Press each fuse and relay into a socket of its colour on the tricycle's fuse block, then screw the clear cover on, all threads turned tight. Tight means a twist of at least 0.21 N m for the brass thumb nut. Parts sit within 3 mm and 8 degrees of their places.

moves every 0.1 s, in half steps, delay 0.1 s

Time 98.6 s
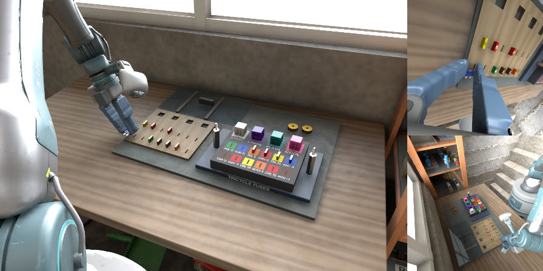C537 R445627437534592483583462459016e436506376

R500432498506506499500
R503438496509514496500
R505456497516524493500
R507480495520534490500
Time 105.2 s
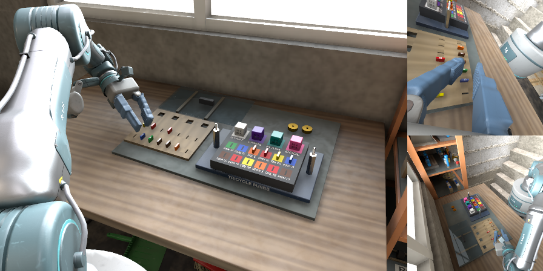C537 R453620429555545429428482433023e432544393

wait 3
R497498495511536508500
R491500494523574515500
R495500497532594515500
R490500498534596511500
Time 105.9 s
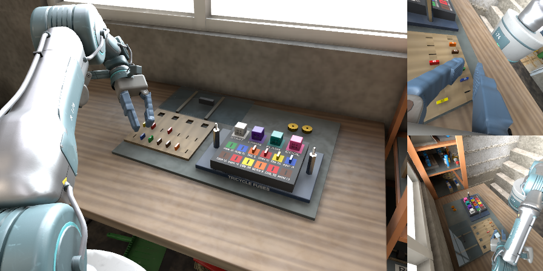C537 R452620429520557421408482464023e444543394

R487500501536598505500
R489500506536598501500
R492502509536598495500
R496500511537598491500
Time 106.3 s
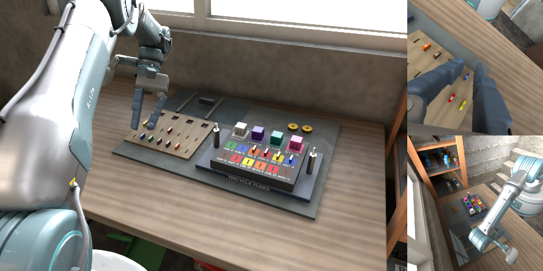C537 R450621430470575441405483525023e460524387

R498502512534598485500
R501502513531596478500
R503504513526594473500
R506502511523594470500
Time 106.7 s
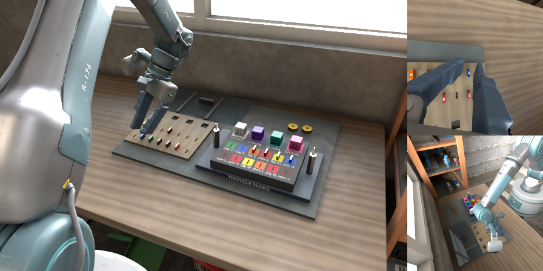C537 R449623433456589485439482577023e465502372

R508502510517594469500
R509502506513592466500
R509502506507578469500
R507500504503564474500
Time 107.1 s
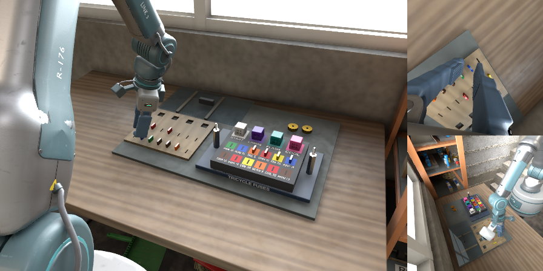C537 R451624434477596516493482598023e458490361

R507500504501556478500
R506500499498556479500
R507502497496556479500
R507504497494554480500
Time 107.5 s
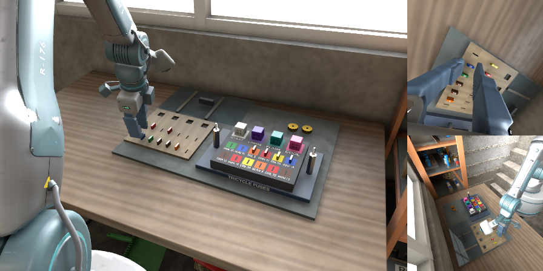C537 R452624435499598520529481594023e451489360

R506502499495538485500
hold
R502496498500504498500
hold
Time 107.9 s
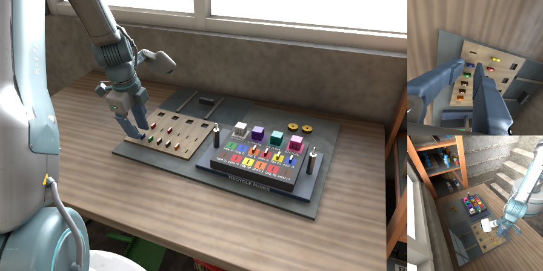C537 R453625435509598518543480588023e448490361

hold
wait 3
R502512498500502500500
R504524501
R504528501500502500500
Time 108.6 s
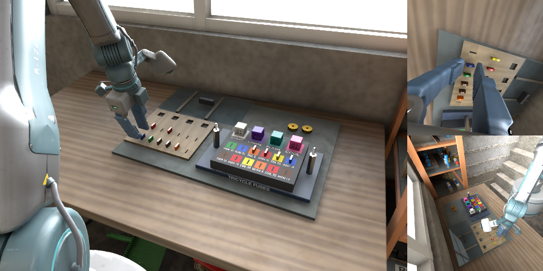C537 R453627435509598518544480588023e448491363

R504520501
R500510498
R499504496500500500476
hold
